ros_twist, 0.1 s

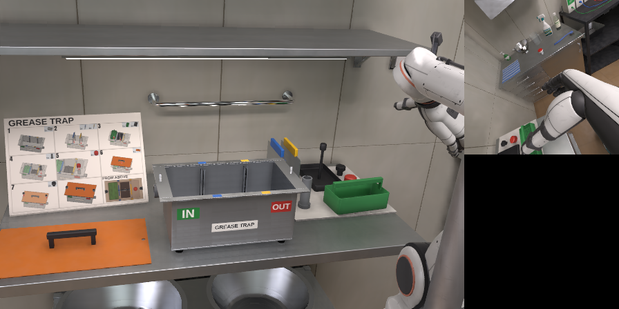R 371 -311 409, 75 -43 -50, -63 -70 -34, 136, tips 21 -16 175, 30 148 177, 6 149 178, -18 150 173, -40 147 146. Base. Camera -373 701 761, 80 -47 -38, -49 -87 5

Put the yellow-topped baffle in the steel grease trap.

twist: {linear: {x: 0.006, y: -0.009, z: -0.002}, angular: {x: 0.00, y: 0.00, z: 0.00}}
gripper: {position: 0.136}
thumb: {thumb_x: 0.000, thumb_y: 0.000, thumb_z: 0.000}
index: {index_x: 0.000, index_y: 0.000, index_z: 0.000}
middle: {middle_x: 0.000, middle_y: 0.000, middle_z: 0.000}
ring: {ring_x: 0.000, ring_y: 0.000, ring_z: 0.000}
little: {little_x: 0.000, little_y: 0.000, little_z: 0.000}
cmd_vel: {linear: {x: 0.167, y: -0.126}, angular: {z: 0.30}}
